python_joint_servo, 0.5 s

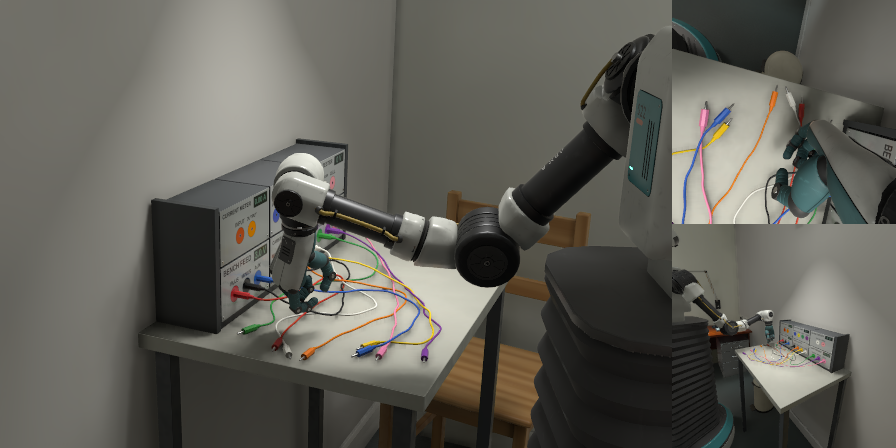R joints 30 14 77 4 -108 -48, 453 -385 65, -45 -51 -74, 58 46 -67, 5, tips 17 32 107, 18 62 108, 6 43 75, -10 40 66, -22 39 60. Torso joints 439. Base. Camera 393 963 621, 3 -95 -30, -100 -4 2
arm.servo_j([0.527, 0.237, 1.353, 0.076, -1.879, -0.841])
arm.gripper.move(0.005)
arm.move_thumb(0.017, 0.032, 0.107)
arm.move_index(0.018, 0.062, 0.108)
arm.move_middle(0.006, 0.043, 0.075)
arm.move_ring(-0.010, 0.040, 0.066)
arm.move_little(-0.022, 0.039, 0.060)
torso.move(0.439)
base.move(0.000, 0.000, 0.000)

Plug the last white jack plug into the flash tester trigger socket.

arm.servo_j([0.532, 0.213, 1.336, -0.023, -1.859, -0.470])
arm.move_middle(0.006, 0.043, 0.074)
arm.move_ring(-0.010, 0.040, 0.067)
arm.move_little(-0.021, 0.039, 0.059)
